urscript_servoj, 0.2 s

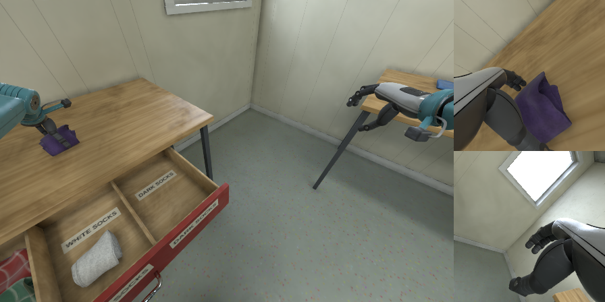R joints 39 62 -1 119 54 -60 21, 595 -360 982, 49 8 -87, 85 15 50, 59, tips 15 10 124, 21 84 125, 4 84 125. L joints 96 44 -76 27 53 -61 49, 670 623 831, 0 0 -100, -52 -86 0, 96, tips 15 21 117, 21 -115 119, 4 -116 119. Torso joints 173. Base. Head 0 45. Camera 210 0 1227, 71 0 -71, 0 -100 0
servoj([0.6870, 1.0738, -0.0230, 2.0746, 0.9378, -1.0536, 0.3591]) # right
rq_move(97) # right
set_thumb([0.015, 0.010, 0.124]) # right
set_index([0.021, 0.084, 0.125]) # right
set_middle([0.004, 0.084, 0.125]) # right
servoj([1.6797, 0.7682, -1.3277, 0.4692, 0.9336, -1.0680, 0.8472]) # left
rq_move(0) # left
set_thumb([0.015, 0.021, 0.117]) # left
set_index([0.021, -0.115, 0.119]) # left
set_middle([0.004, -0.116, 0.119]) # left
set_torso([0.173])
set_base([0.000, 0.000, 0.0000])
set_head([-0.0015, 0.7843])

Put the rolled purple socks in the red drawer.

rq_move(96) # right
set_thumb([0.015, 0.009, 0.124]) # right
set_index([0.021, 0.085, 0.125]) # right
set_middle([0.004, 0.085, 0.125]) # right
servoj([1.6602, 0.7596, -1.3226, 0.4523, 0.9336, -1.0455, 0.8482]) # left
set_thumb([0.015, 0.019, 0.119]) # left
set_index([0.021, -0.113, 0.120]) # left
set_middle([0.004, -0.113, 0.121]) # left
set_base([0.000, 0.000, -0.0003])
